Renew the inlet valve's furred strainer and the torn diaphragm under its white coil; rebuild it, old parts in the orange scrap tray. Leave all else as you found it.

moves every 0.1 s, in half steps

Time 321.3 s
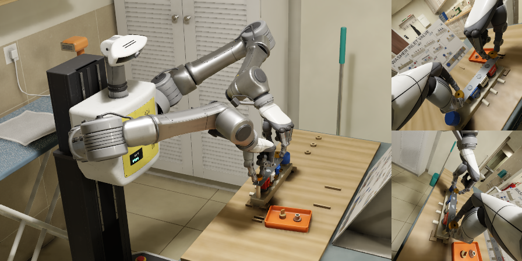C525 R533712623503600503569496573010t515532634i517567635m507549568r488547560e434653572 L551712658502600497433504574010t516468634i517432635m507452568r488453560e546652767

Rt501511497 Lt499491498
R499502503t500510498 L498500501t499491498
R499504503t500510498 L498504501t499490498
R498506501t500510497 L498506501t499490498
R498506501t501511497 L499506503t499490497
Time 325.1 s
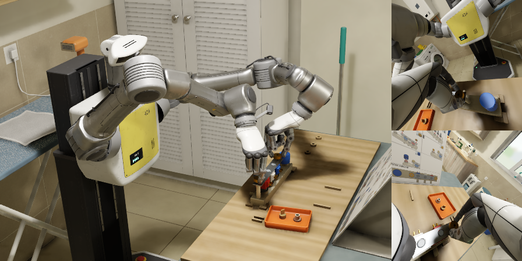C525 R533714623501600496518496402010t515531634i517566636m507549568r488547560e458628606 L551714657496600500599504510009t516467634i517432635m507452568r488453560e553675738

Rt500512497i502489497 Lt499489497i501511497
R498500501500496500500t500505499i501496499 L498498501500496500500t500496499i501504499
R498498501500490500500t500499500i500500499 L498498501500490500500t500501500i501500500
R498498501500470500500i500501500 L498498501500468500500i500499500
R498498501500444500500t500499500 L498496501500444500500t500501500
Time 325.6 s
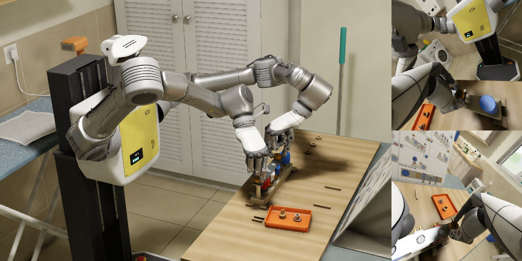C525 R533713623501600496528496404012t515530635i517568635m507549568r488547560e456629604 L551714657496600499598504520011t515469634i518431635m507452568r488453560e553675740

R498496501500416500500i500501500e443518429 L499496503499416498500t500501500i500499500e506480589
R498496501502398499500t500498500i500502500 L496494502499398498500t500503500i500498500
R496496500502388499500t499496500i499506500m500500502r500499503e417542405 L496494502497388499500t500502500e488454612
R495498498502388499500t499496499i499505500m500497505r500499505 L498496501496388500500
R496498500502392499500t500499500m500500506r500499506 L498496501496394500500t500501500i500499500m500501505r500502504
